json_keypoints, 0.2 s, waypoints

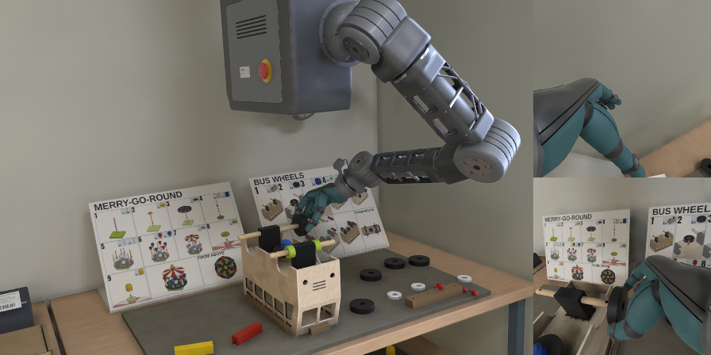R 79 114 194, -65 -2 -76, -1 100 -1, 36, tips 15 13 124, 16 81 125, 6 45 62, -10 43 55. L 495 190 552, 0 0 -100, -100 0 0, 96, tips 15 12 123, 21 -106 124, 4 -106 125, -13 -107 122. Base. Camera -603 -1075 589, 43 88 -19, 89 -45 -6
{"right": {"points": [156.3, 116.4, 285.5, 79.0, 86.7, 194.3, 78.3, 142.2, 193.7], "thumb": [14.6, 12.7, 124.3], "index": [15.8, 80.9, 125.4], "middle": [6.4, 45.5, 62.5], "ring": [-9.8, 43.2, 55.5]}, "left": {"points": [495.4, 190.0, 672.1, 437.4, 190.0, 552.1, 553.4, 190.0, 552.1], "thumb": [15.1, 12.0, 123.1], "index": [21.1, -105.7, 124.2], "middle": [4.0, -106.2, 125.3], "ring": [-12.5, -106.9, 121.5]}, "base": [0.0, 0.0, 0.000]}

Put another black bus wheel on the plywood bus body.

{"right": {"points": [138.4, 116.1, 285.4, 61.0, 93.8, 194.1, 60.5, 134.7, 193.7], "thumb": [16.6, 33.5, 121.3], "index": [16.7, 59.0, 121.3], "middle": [6.5, 45.5, 62.4], "ring": [-9.8, 43.2, 55.4]}, "left": {"points": [495.6, 189.6, 672.0, 437.5, 189.6, 552.0, 553.5, 189.7, 552.0]}, "base": [-0.2, 0.0, 0.000]}
